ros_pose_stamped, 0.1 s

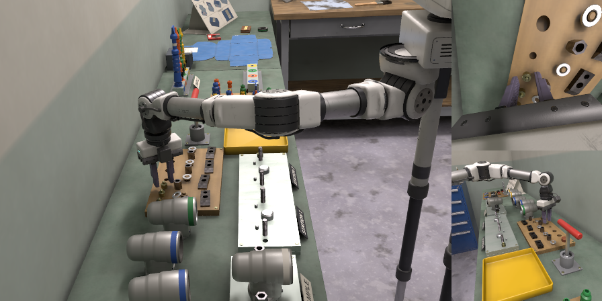R 849 -32 43, 0 -1 -100, -87 -49 0, 31. Base. Camera 600 1145 746, 6 -88 -46, -100 -4 -5
pose: {position: {x: 0.8488, y: -0.0320, z: 0.0426}, orientation: {x: 0.864, y: -0.503, z: 0.005, w: 0.005}}
gripper: {position: 0.0314}
base: {forward: 0.0000, left: 0.0000, turn_left: 0.000}

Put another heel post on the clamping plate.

pose: {position: {x: 0.8489, y: -0.0322, z: 0.0322}, orientation: {x: 0.864, y: -0.503, z: 0.006, w: 0.005}}
base: {forward: -0.0001, left: -0.0001, turn_left: 0.000}
